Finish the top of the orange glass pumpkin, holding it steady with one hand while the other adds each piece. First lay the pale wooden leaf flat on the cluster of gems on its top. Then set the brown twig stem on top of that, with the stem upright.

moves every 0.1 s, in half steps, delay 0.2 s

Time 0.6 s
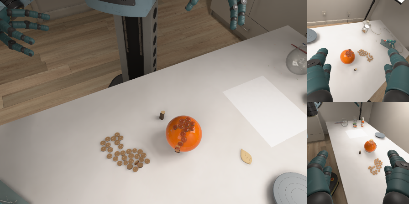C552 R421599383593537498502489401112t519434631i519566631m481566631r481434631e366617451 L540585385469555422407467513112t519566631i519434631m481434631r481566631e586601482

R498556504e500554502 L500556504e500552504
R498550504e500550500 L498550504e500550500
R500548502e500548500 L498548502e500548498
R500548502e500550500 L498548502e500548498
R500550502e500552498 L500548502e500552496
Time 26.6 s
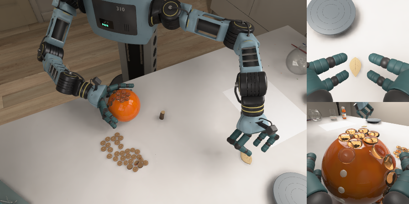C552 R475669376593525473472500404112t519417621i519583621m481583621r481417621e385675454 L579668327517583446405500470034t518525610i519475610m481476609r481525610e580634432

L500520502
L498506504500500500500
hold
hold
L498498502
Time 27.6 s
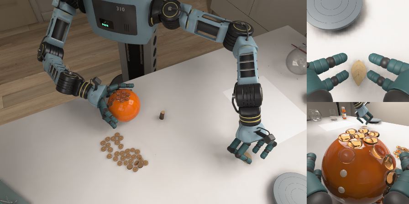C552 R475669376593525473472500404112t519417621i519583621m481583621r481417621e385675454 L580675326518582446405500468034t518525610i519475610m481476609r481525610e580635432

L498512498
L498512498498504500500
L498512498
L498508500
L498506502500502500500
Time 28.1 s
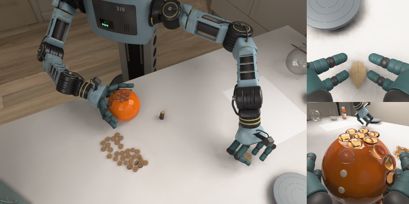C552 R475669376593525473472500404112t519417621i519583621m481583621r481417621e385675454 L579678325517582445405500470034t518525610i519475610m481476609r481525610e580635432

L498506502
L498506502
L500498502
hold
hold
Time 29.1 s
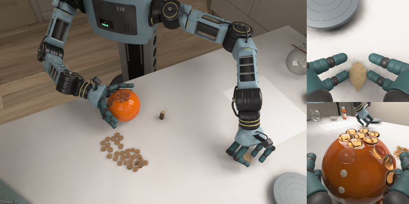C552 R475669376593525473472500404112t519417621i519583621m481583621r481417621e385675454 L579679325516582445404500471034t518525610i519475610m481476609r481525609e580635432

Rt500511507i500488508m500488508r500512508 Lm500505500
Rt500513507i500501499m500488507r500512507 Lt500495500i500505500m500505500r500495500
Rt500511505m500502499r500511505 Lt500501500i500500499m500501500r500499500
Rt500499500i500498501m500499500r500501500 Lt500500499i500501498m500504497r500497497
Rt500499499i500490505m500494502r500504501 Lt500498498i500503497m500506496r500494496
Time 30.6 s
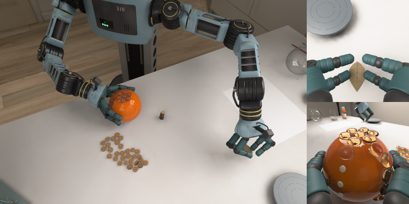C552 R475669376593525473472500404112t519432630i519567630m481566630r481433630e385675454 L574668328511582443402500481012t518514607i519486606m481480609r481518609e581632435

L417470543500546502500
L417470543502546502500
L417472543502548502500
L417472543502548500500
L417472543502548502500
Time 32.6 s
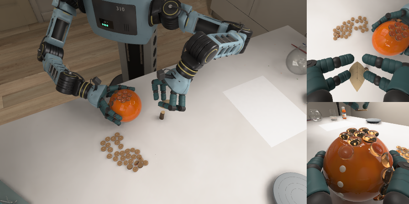C552 R475669376593525473472500404112t519432630i519567630m481566630r481433630e385674454 L502647362448582477461500592012t518514607i519486606m481480609r481518609e575635425

L418484537500546502500
L420484537500546500500
L418484537502546500500
L418484537500546500500
Rt500504501i500495502r500510503 L420488535500544500500
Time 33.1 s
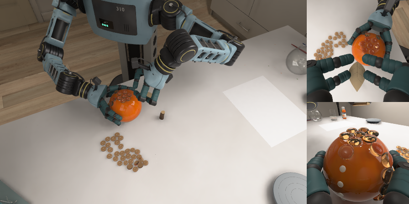C552 R475669376593525473472500404112t519432630i519567630m481566630r481433630e385675454 L484644370443582497494500600012t518514607i519486606m481480609r481518609e564638413

L432506532500536500500
L448524525500528502500
L469540516500516502500
L485540509500508502500
L496528504
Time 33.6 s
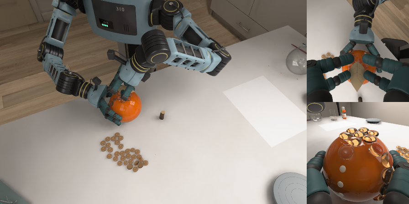C552 R475669376593525473472500404112t519433630i519567630m481566630r481434630e385675454 L470645376444582513522500597012t518514607i519486606m481480609r481518609e553641406

hold
hold
hold
hold
L500500502
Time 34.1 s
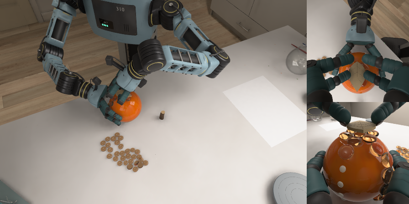C552 R475669376593525473472500404112t519433630i519567630m481566630r481434630e385675454 L469649377444582514524500597012t518514607i519486606m481480609r481518609e554642406

L502504502500500498500
L504506502
L506506502498502498500
L504506502
L504506502
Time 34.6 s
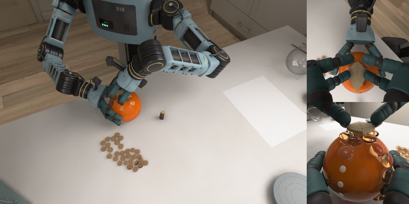C552 R475669376593525473472500404112t519433630i519567630m481566630r481434630e385675454 L469650377445582514524500597012t518514607i519486606m481480609r481518609e554643407

L502506502
L500506502
L498508502
L500498502m500506497
hold
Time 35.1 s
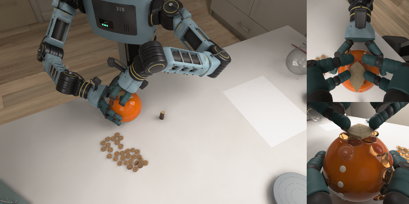C552 R475669376593525473472500404112t519433630i519567630m481566630r481434630e385675454 L470651377445582514525500597012t518514607i519486606m481479609r481518609e555643407

hold
L498498502
hold
hold
Lt500501500r500495497
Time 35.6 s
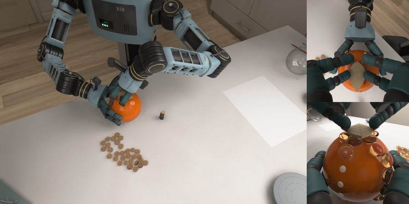C552 R475669376593525473472500404112t519433630i519567630m481566630r481434630e385675454 L470651377445582514525500597012t518514607i519486606m481479609r481518609e555643407

Lt500504501i500497501m500503498r500498498
Lt500508502i500492503m500498500r500504500
Lt500509502i500489503m500496500r500506500
Lm500495501r500507501
Lt500504501m500497501r500504501
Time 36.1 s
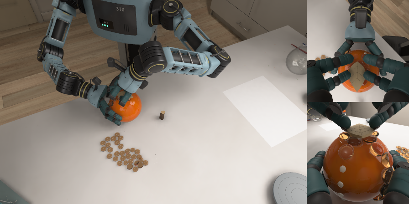C552 R475669376593525473472500404112t519433630i519567630m481566630r481434630e385675454 L470651376445582514525500597020t518519608i519483608m481479609r481519609e555643407

Ri500496502r500511504 Lr500502500
hold
L500494502
L500480502
L504464502500498498500
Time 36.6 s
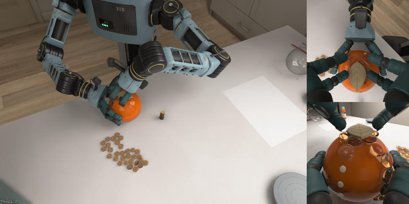C552 R475669376593525473472500404112t519433630i519568630m481566630r481434630e385675454 L470651376445582514525500597033t518525610i519476609m481475610r481525609e555643407

L518454501500490496500
L538458498498480494500
L563480494499468492500
L579508491499462490500
L589530486501458490500
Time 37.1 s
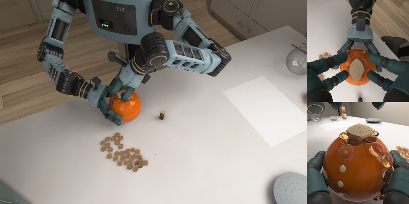C552 R475669376593525473472500404112t519433630i519568630m481566630r481433630e385675454 L474644376446584510518500598033t518525610i519475609m481475610r481525609e557639408

L595546484501456488500
L597556480501456488500
L593564480501460488500
L577570485501468490500
L553570489500478494500
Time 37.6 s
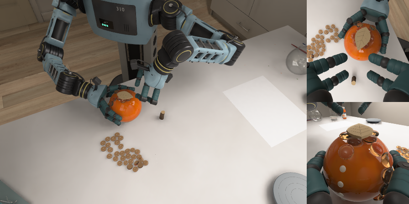C552 R475669376593525473472500404112t519433630i519568630m481566630r481433630e385675454 L494652372452587494486500599033t518525610i519475609m481475610r481525609e573637422

L528562496500488496500
L512548501
L502528502
hold
hold
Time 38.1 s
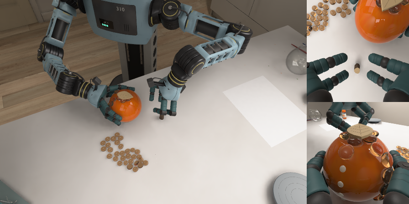C552 R475669376593525473472500404112t519433630i519568630m481566630r481433630e385675454 L503666370456589488474500596033t518525610i519475609m481475610r481525609e579635430

L500498502
hold
L500502502
L498514502
L498528500
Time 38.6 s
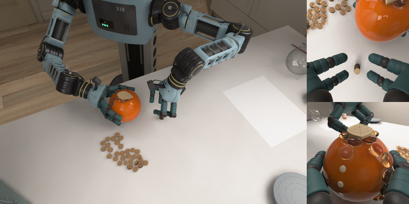C552 R475669376593525473472500404112t519433630i519568630m481566630r481433630e385675454 L503666370456589488474500596033t518525610i519475609m481475610r481525609e579635430

L498538500
L500542502
L500538502
L500530502
L500520502
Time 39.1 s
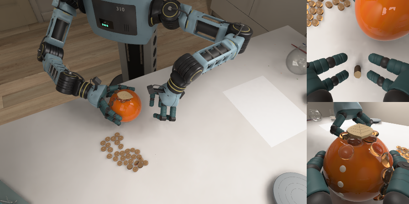C552 R475669376593525473472500404112t519433630i519568630m481566630r481433630e385675454 L503673370456589488474500596033t518525610i519475609m481475610r481525609e579635431

hold
hold
hold
Lt500498500i500502500m500502500r500498500
L498498502t500496500i500505500m500504500r500495500
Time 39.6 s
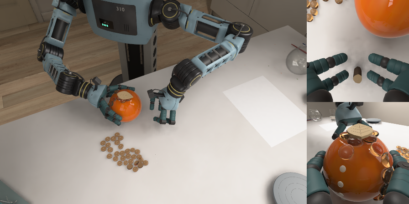C552 R475669376593525473472500404112t519433630i519568630m481566630r481433630e385675454 L503677370456589488474500596033t518525610i519475609m481475610r481525609e579635431

Lt500496500
Lt500495500i500505500m500505500r500495500
Lt500495500i500505500m500505500r500495500
Lt500495500i500505500m500505500r500495500
Lt500495500i500505500m500505500r500495500
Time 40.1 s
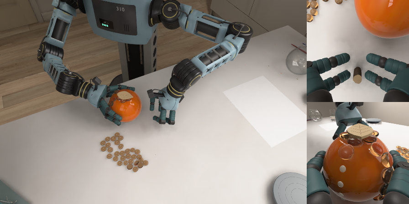C552 R475669376593525473472500404112t519433630i519568630m481566630r481433630e385675454 L503677370456589488474500596023t518520610i519481609m481480610r481520609e579636431

Lt500495500i500505500m500505500r500495500
Lt500495500i500505500m500505500r500495500
Lt500495500i500505500m500503500r500495500
Lt500495500i500505500m500500499r500501500
Lt500495500i500505500
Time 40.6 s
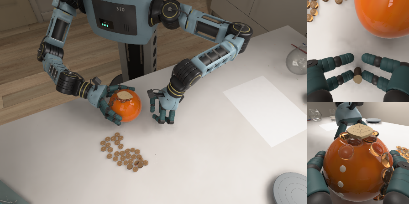C552 R475669376593525473472500404112t519433630i519568630m481566630r481433630e385675454 L503677370456589488474500596008t518512610i519488609m481486610r481514610e579636431

Lt500495500i500505500r500501499
Lt500499499i500501499m500502499r500498499
L500498502t500499498i500502498m500504498r500495498
L500488502t500500498i500501498r500496498
L500472502t500499498i500503497m500505497r500495497
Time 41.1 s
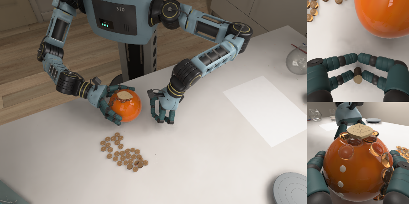C552 R475669376593525473472500404112t519433630i519568630m481566630r481433630e385675454 L503677370456589488474500596000t518507609i519492609m481485609r481514609e579636431

L494452502t500498498i500504497m500506496r500494496
L488436501500498500500t500499500i500501499m500503498r500497498
L474422502
L456412503500496500500
L437406506500494500500e448516433
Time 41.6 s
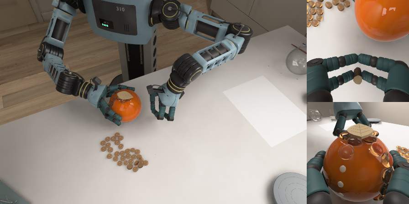C552 R475669376593525473472500404112t519433630i519568630m481566630r481433630e385675454 L502668369456589488473500596000t518506608i519493608m481486609r481513609e578636429

L425404507500492500500e439508426
L415408509500492500500
L409414512500492500500
L405428514500492500500
L407442516500490500500
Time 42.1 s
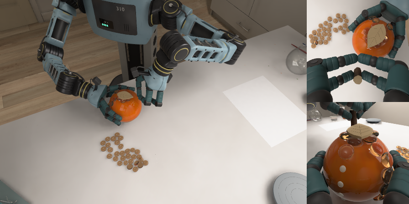C552 R475669376593525473472500404112t519433630i519568630m481566630r481433630e385674454 L488649370457589486468500595000t518506608i519493608m481486609r481513609e564638413

Rt499504502i501494502m501492503r501511504 L423472513
L445504511498494500500
L469528508
L486536505
L496528504500500502500
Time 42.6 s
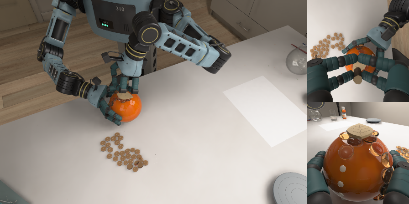C552 R475669376593525473472500404112t518432630i519567630m481566630r481433630e385674454 L471642372459590484463500593000t518506608i519493608m481486609r481513609e552636404

hold
hold
hold
hold
L502502502
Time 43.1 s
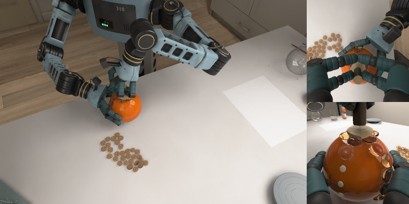C552 R475669376593525473472500404112t518432630i519567630m481566630r481433631e385674454 L470646373458589484463500593000t518506608i519493608m481486609r481513609e553638405

L504504502
L506506500
L506506500
hold
L502504502
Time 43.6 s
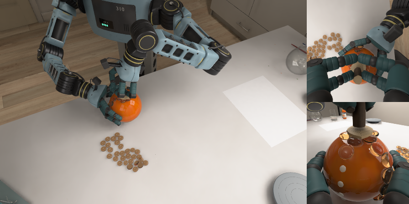C552 R475669376593525473472500404112t518432630i519567630m481566630r481433631e385674454 L471647373458589484463500593000t518506608i519493608m481486609r481513609e554638406

hold
L500504502
hold
L498504502
L500498502
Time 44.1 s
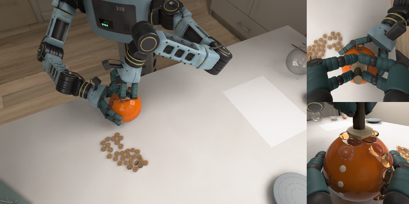C552 R475669376593525473472500404112t518433630i519567630m481566630r481433631e385674454 L472648372458589484463500593000t518506608i519493608m481486609r481513609e555639406

hold
hold
L498500502m500503499
hold
hold
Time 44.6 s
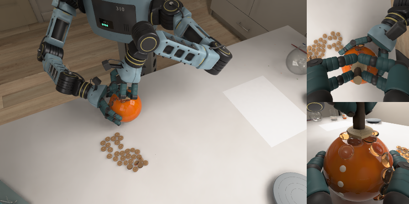C552 R475669376593525473472500404112t518433630i519567630m481566630r481433631e385674454 L472648372458589484463500593000t518506608i519493608m481486609r481513609e555639406

Lt500500499
Lt500504500i500497500m500500499r500500499
Lt500511501i500490501m500495500r500506500
Lt500515501i500485501m500491500r500510500
Lt500513500i500486501m500491500r500510500
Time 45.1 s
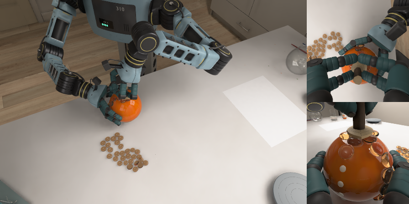C552 R475669376593525473472500404112t518433630i519567630m481566630r481433631e385674454 L472648372458589484463500593000t518508608i519492608m481486609r481514609e555639406

Lt500508500
Lm500497500r500503500
hold
L500496504
L500484504
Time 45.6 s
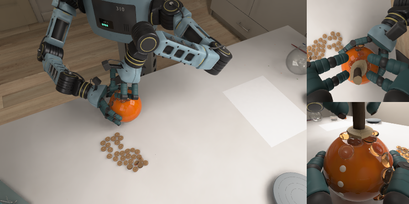C552 R475669376593525473472500404112t518433630i519567630m481566630r481433631e385674454 L472648372458589484463500593030t518523609i519477609m481477609r481524609e555639406

L500468502
L502448502498502500500
L506438506498502502500
L525450520498500506500
L548474533495500510500
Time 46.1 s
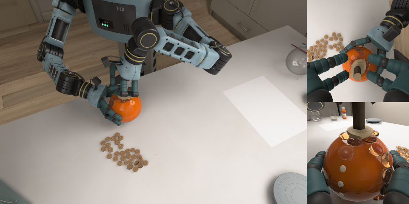C552 R475669376593525473472500404112t518433630i519567630m481566630r481433631e385674454 L472642373458589483463500593031t518523609i519476609m481477609r481524609e553636405

L573510545493502518500
L589538552491504523500
L589554552490504531500
L577554547490506533500
L560544534488506537500e585382704
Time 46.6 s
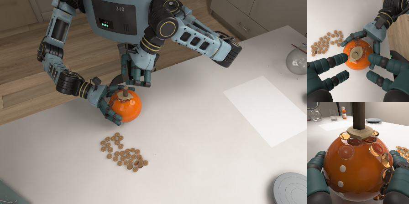C552 R475669376593525473472500404112t518433630i519567630m481566630r481433631e385674454 L485641380447582479464500593031t518523609i519476609m481477609r481524609e575635425

L547534521486504539500e542406667
L538524506485502541500e520454622
Rt501503501m500490503 L530520498485502543500e511490583
L520514493487502543500
L513512491487502541500
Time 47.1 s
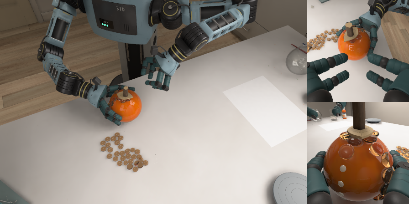C552 R475669376593525473472500404112t518433630i519567630m481566630r481434631e385674454 L495649385426563475468501595031t518523609i519476609m481477609r481524609e587619458

L507508490488502535500
L504506492490502527500
L502504496493502518500
hold
hold
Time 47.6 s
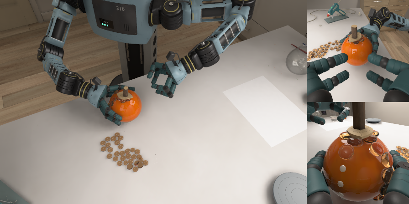C552 R475669376593525473472500404112t519433630i519567630m481566630r481433631e385674454 L498651383412538472469500595031t518523609i519476609m481477609r481524609e588624463

hold
hold
hold
hold
L498500502
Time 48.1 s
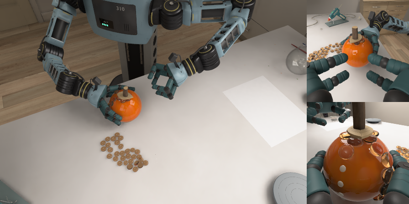C552 R475669376593525473472500404112t519433630i519567630m481566630r481433631e385674454 L498651383411536471470501595031t518523609i519476609m481477609r481524609e588624463

hold
hold
hold
Lt500502502i500498502m500498502r500502502
Lt500516512i500483512m500483513r500517513
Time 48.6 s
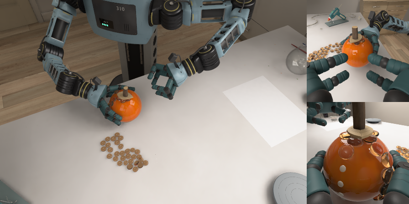C552 R475669376593525473472500404112t519433630i519567630m481566630r481433631e385674454 L498652383411536472470501595031t518523609i519476609m481477609r481524609e588624463

Lt500537516i500456516m500456516r500544516
Lt500554508i500438505m500438505r500562505
Lt500554494i500446495m500446495r500554495
hold
Li500482490m500482490r500518490
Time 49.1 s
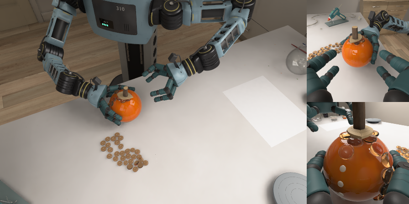C552 R475669376593525473472500404112t519433630i519567630m481566630r481433631e385674454 L498652383411536472470501595112t519566625i519432625m481432625r481568625e588624463

Lt500509494
hold
Lm500498498
Rt499502501i500498501m500495502r500506502 Lt500495504i500505504m500505504r500495504
Rt500499500i500499500m500501500r500500499 Lm500505504
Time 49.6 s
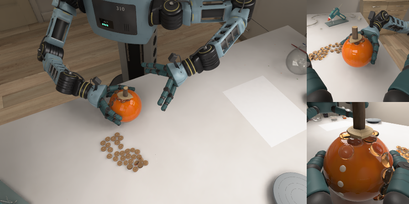C552 R475669376593525473472500404112t519433630i519567630m481566630r481433631e385674454 L498652383411536472470501595112t519595613i519406613m481406613r481594613e588624463

Rt500498500i500502500m500502500r500498499 Lm500506504
Rt500496498i500504498m500504498r500496497 Lt500497501i500503502m500504503r500496502
Rt500491494i500510494m500510494r500490494 Lt500500499i500499499m500501500r500501499
Rt500486489i500516489m500516489r500483489 Lt500499501i500503502m500504503r500497502
Rt500489492i500513491m500513491r500489493 Lt500499501i500502501m500501501r500498501
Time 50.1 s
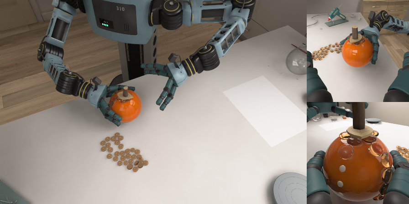C552 R475669376593525473472500404112t519429629i519570629m481569629r481430629e385674454 L498652383411536472470501595112t519588617i519411618m481412618r481588618e588624463

Rt500495497i500506496m500506496r500495497 Lt500497502m500504503r500495503
Rt499500500 Lt500494504i500505504m500507505r500492505
Ri500499501 Lt500492505i500508506m500511507r500490507
R492496503 Lt500502499i500500499m500498498r500502499
R481494509 Lt500504497
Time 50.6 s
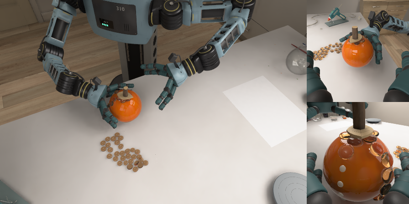C552 R475669376593525473472500404112t519418621i519582621m481582621r481419622e385674454 L498652383411536472470501595112t519584620i519415620m481417621r481583621e588624463

R465488514i500499500 L492504501
R451484517 L480512497m500496497
R441476518 L466526492i500498499
R437472520 L453540487r500501499
R432462522 L445548484502500498500
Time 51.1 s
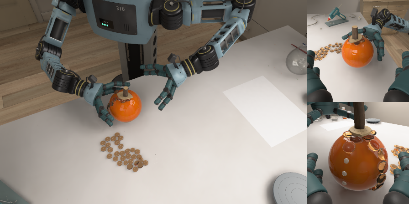C552 R469667378593525473472500404112t518419621i519581621m481581622r481419622e379674457 L496653383411536472470501595112t519587619i519416620m481414619r481586619e588625460

R426450523 L439550484
R424442525 L441544484
R426440523 L445536486
R439446520 L451530489
R455458515 L455526489
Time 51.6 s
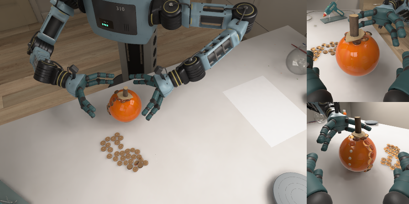C552 R454658382593525472471500404112t518419621i519581621m481581622r481419622e369671462 L484663379411537473470500595112t519587618i519413618m481414619r481587618e585629446

R473474512 L459522489
R486486507 L463518490
R494494504 L470512494
hold
hold
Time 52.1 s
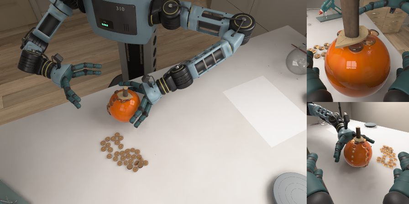C552 R446651385593525473472500404112t518419621i519581621m481581622r481419622e366669463 L475668376411537472470500595112t519587618i519413618m481414619r481587618e582633437

hold
hold
hold
L498500502t500488508i500512508m500512508r500488508
L496500502
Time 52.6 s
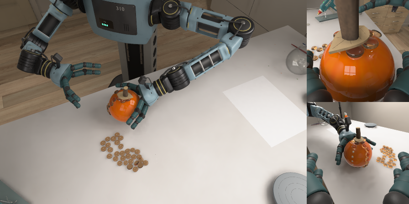C552 R446651385593525473472500404112t518419621i519581621m481581622r481419622e366669463 L473669375411537472470500595112t519587618i519413618m481414619r481587618e582633436

Lt500489507i500511507m500512507r500489507
L498500500t500490506i500508504m500510506r500491505
Lt500486505i500515506m500502501r500485506
Lt500486504r500486505
Lt500499500i500499500m500502501r500501500
